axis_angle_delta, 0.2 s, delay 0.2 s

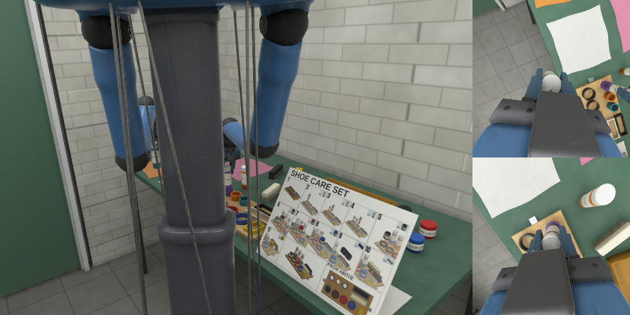R 567 -36 125, 29 11 -95, 34 -94 0, 33. L 556 259 239, 44 4 -90, 9 -100 0, 35. Base. Camera -823 -110 680, 94 2 -33, 1 -100 -3

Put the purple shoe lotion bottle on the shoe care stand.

right position: 0.0 -0.1 -0.8; rotation: 0.45 -0.89 0.05 0.1; gripper: 0.0
left position: 0.0 0.0 0.0; gripper: 0.0
base: 0.0 0.0 0.0
